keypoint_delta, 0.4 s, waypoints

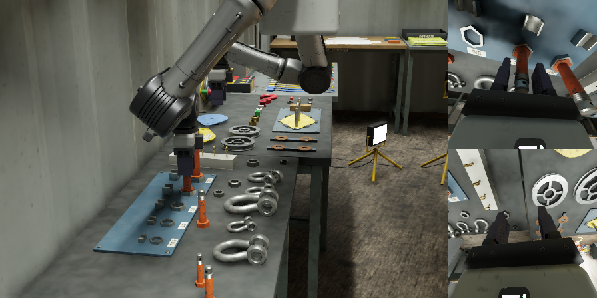R -24 408 1809, 0 100 0, 14 0 99, 54. L -112 513 1442, 0 100 -1, 5 1 100, 41. Base. Camera 597, -1 31 95, 100 2 0

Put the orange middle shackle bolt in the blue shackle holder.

R500500500 L500476500500500504500500495
